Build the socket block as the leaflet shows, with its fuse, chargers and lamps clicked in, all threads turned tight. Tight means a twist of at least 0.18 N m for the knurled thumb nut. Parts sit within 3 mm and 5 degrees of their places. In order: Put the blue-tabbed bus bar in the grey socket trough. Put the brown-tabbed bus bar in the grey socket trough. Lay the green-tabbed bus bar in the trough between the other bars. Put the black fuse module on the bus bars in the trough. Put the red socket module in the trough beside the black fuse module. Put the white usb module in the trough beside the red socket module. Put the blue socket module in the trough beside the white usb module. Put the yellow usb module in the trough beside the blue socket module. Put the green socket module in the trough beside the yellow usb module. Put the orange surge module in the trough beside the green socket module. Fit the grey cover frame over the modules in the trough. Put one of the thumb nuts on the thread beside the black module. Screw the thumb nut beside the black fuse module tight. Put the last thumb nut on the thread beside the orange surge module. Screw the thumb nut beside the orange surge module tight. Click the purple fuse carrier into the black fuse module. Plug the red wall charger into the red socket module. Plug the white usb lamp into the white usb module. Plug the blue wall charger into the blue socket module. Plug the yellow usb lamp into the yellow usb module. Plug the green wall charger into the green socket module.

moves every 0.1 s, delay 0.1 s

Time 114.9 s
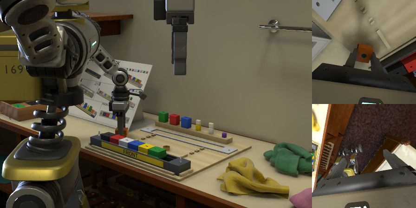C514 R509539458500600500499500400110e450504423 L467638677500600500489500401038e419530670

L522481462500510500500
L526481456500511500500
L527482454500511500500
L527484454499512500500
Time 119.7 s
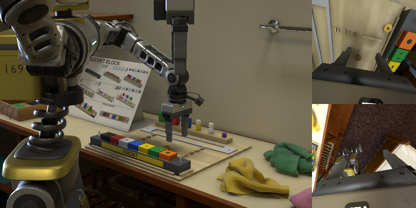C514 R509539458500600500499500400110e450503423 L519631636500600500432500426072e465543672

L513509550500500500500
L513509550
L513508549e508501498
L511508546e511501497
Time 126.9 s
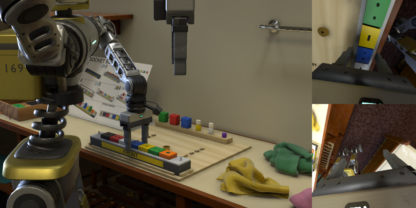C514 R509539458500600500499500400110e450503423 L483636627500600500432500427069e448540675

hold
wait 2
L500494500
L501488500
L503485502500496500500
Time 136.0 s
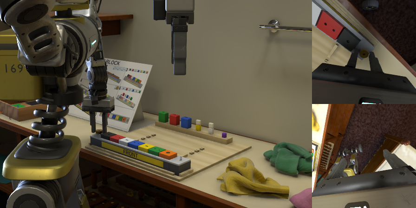C514 R509539458500600500499500400110e450503423 L447633661500600500400500502032e435508669

L499500500500441500500
L500500500500441500500e475506496
L500500500500441500500
L500500500500441500500
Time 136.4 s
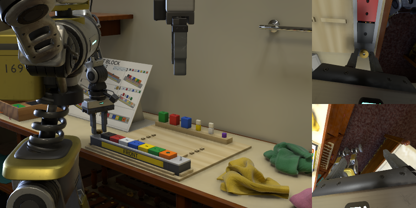C514 R509539458500600500499500400110e450503423 L447633661500600500428500431032e427509668

L500500500500441500500e474510494
L500500500500441500500
L500500500500441500500
L500500500500441500500e475512492
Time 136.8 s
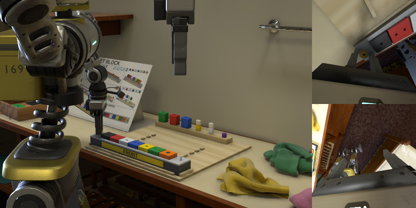C514 R509539458500600500499500400110e450503423 L447633661500600500509500400032e416513665

L500500500500441500500
L500500500500441499500
L500500500500440499500e477515489
L500500500500440500500
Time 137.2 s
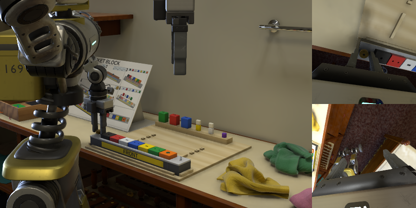C514 R509538458500600500499500400110e450503423 L447633661500600500583500444032e406519662

L500500500499441500500
L500500500499441500500e488510493
L500500500500441500500e495504497
L500500500500445500500
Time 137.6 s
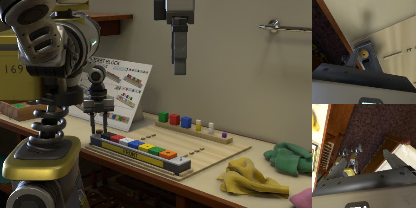C514 R509539458500600500499500400110e450503423 L447633661500600500595500530032e398525658

L500500500500465500500
L500500501500487500500
hold
hold
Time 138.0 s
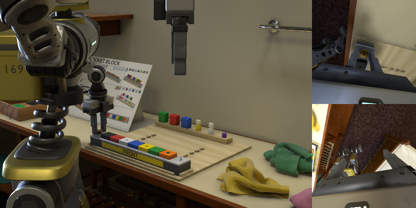C514 R509539458500600500499500400110e450503423 L447633661500600500566500575032e396527657

L500500500500525500487
L500500500500550500500
L500500500500560500500
L500500500500560500500e521483511
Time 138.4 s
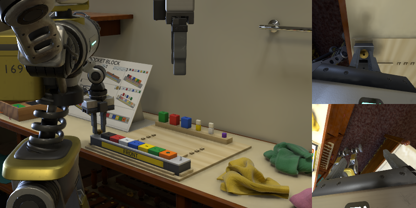C514 R509539458500600500499500400110e450503423 L447633661500600500589500546024e400523659

L500500499500560500500
L500500499500559500500
L500500499500559500500
L500500499500560500500e522489507
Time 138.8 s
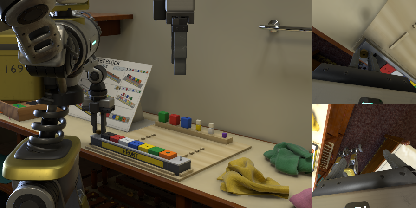C514 R509539458500600500499500400110e450503423 L447633661500600500591500460024e411516664

L500500500500560500500
L499500500500559500500
L499500500501559500500
L499500500501559500500
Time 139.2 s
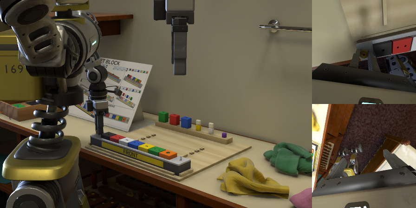C514 R509539458500600500499500400110e450503423 L447634661500600500525500403024e421511667

L499500500500560500500e522494504
L499500500500560501500
L499500500501559501500
L499500500501559500500
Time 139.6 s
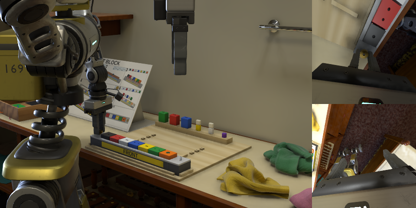C514 R509538458500600500499500400110e450503423 L447634661500600500440500420024e431508668

L500500500500559500500
L500500500500559500500
L500500500500559500500
L500500500500559500500
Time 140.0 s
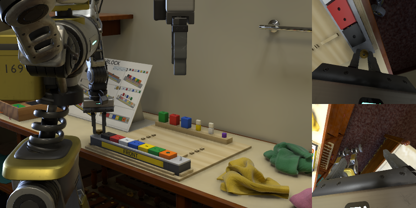C514 R509539458500600500499500400110e450503423 L447634661500600500400500508024e441507669

L500500500500559500500
L500500500500551500510
L500500500500510500509
L500500500500465500500
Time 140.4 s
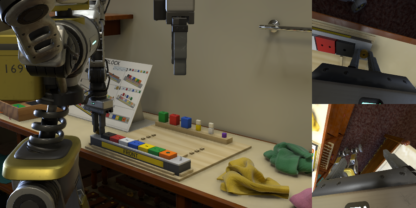C514 R509539458500600500499500400110e450503423 L447634661500600500432500573029e446507669

L500500501500443500500
L500500501500440500500
L500500500501440500500e480501499
L500500500500441500500
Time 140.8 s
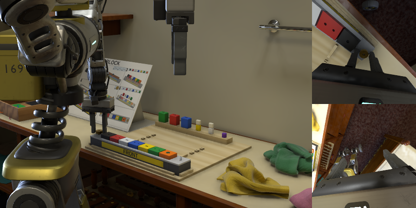C514 R509539458500600500499500400110e450503423 L447634661500600500400500502033e439507669

L500500500500441500500
L500500500500441500500
L500500500500441500500
L500500500500441500500e476505497
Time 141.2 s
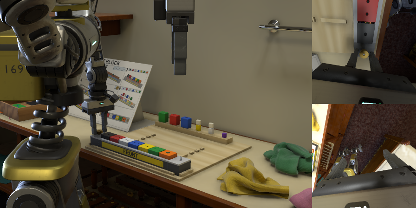C514 R509539458500600500499500400110e450503423 L447634661500600500428500431033e433508668

L500500500500441500500
L500500500499441500500
L500500500499441500500e477508495
L500500500500441500500
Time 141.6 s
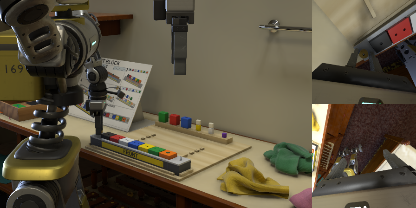C514 R509539458500600500499500400110e450503423 L447634661500600500509500400033e423511667

L500500500500441500500
L500500500500441500500e474512492
L500500501500441500500
L500500500500441500500
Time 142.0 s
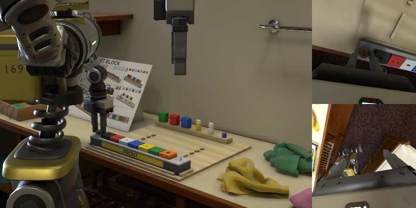C514 R509539458500600500499500400110e450503423 L447634661500600500583500445033e412516664

L499500500500441500500e476515489
L500499500500441500500
L500500500500441500500e477519487
L500500500500445500500
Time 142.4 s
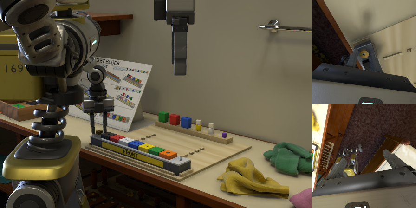C514 R509539458500600500499500400110e450503423 L447633661500600500591500541033e399524658

L500500500500465500500
L500500500
hold
hold
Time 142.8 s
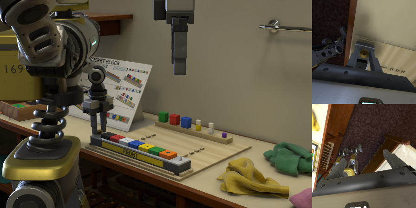C514 R509538458500600500499500400110e450503423 L447634661500600500566500575033e396527657

L500500500500525500487
L500500500500550500500e515484510
L500500500500559500500
L500500500500559500500
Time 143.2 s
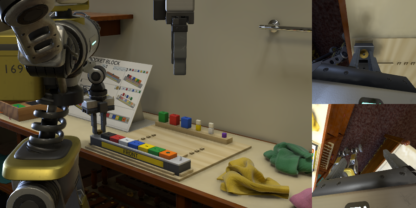C514 R509538458500600500499500400110e450503423 L447634661500600500589500546024e400524659

L500500500500560500500e523483511
L500500500500560500495
L500500500500559500500e521488508
L500500500500559500500
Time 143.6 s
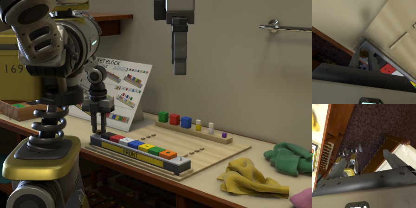C514 R509539458500600500499500400110e450503423 L447634661500600500591500459024e410516664

L500500500500560500500
L500500500500560500500
L500500500500559500500
L500500500501559500500e521494504
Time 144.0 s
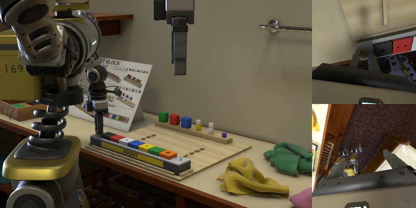C514 R509539458500600500499500400110e450503423 L447634661500600500525500403024e421511667

L500500500501559500500
L500500500500560500500
L500500500500560501500
L500500500501559500500
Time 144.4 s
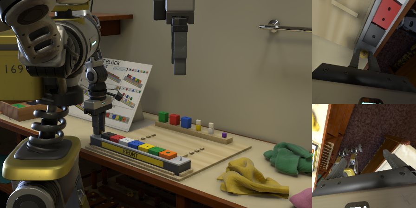C514 R509539458500600500499500400110e450503423 L447634661501600500431500428024e434508669

L500500500500559500500
L500500500500559500500
L500500500500559500500
L500500500500559500500
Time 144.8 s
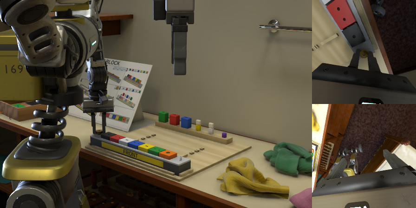C514 R509539458500600500499500400110e450503423 L447634661500600500400500497024e440507669

L500500500500559500500
L500500500500550500510e507500500
L500500500500509500508
L500500500501465500500
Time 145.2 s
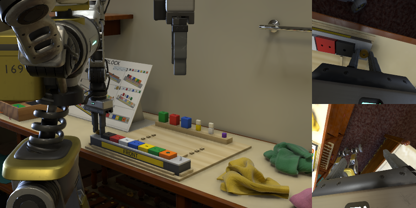C514 R509539458500600500499500400110e450503423 L447634661500600500433500574033e445507669

L500500500500444500500
L500500500500440500500
L500500501500440500500
L500500500500441500500
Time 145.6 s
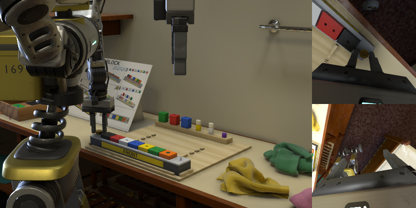C514 R509539458500600500499500400110e450503423 L447634661500600500400500502032e438507669

L500500500500441500500
L500500500500441500500
L500500500500441500500
L500500500500441500500
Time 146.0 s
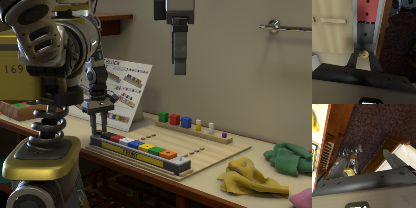C514 R509539458500600500499500400110e450503423 L447634661500600500428500431032e432508668

L500500500500441500500e475507496
L500500500500441500500
L500500500500441500500
L499500500499441500500e475510493
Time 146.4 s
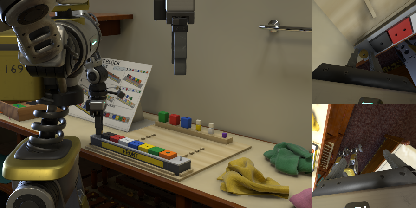C514 R509538458500600500499500400110e450503423 L447634661500600500509500400032e422511667

L500500500500441500500
L500500501500441500500
L500500500500441500500e477513492
L500500500500441500500
